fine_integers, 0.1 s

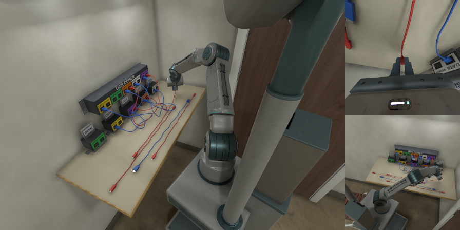R 619 -391 57, 36 -34 -87, 68 73 -1, 11. Base. Camera -93 442 676, 52 -58 -62, -77 -64 -4
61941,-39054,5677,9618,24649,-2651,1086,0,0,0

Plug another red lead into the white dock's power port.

63419,-38680,5875,7566,25203,-2058,0,-7,0,2
